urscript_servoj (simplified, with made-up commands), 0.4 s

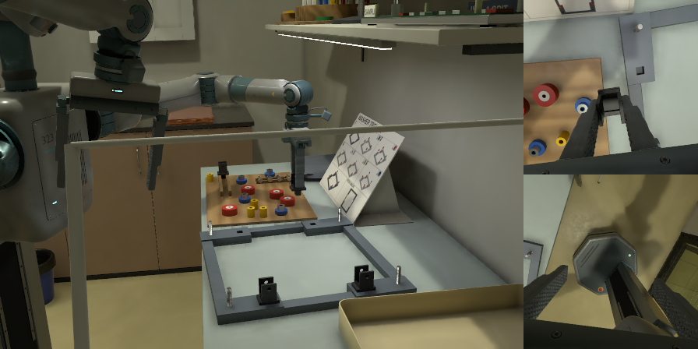R joints 158 42 -132 130 -35 79 -60, 334 -224 356, -21 0 -98, -85 -50 18, 128. L joints 95 66 -94 98 -88 91 51, 577 473 137, -1 0 -100, 34 -94 0, 33. Torso joints 663. Base. Camera 710 -953 594, -16 94 -29, 99 16 -3
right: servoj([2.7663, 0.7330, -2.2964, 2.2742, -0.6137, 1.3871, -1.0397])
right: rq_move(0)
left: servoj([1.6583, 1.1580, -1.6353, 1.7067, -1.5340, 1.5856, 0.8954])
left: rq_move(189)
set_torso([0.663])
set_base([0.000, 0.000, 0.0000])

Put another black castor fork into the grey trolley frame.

right: servoj([2.7678, 0.7339, -2.2960, 2.2775, -0.6130, 1.3852, -1.0378])
left: servoj([1.5895, 1.0027, -1.6567, 1.6114, -1.5615, 1.5028, 0.9654])
left: rq_move(209)
set_base([0.000, 0.000, -0.0004])
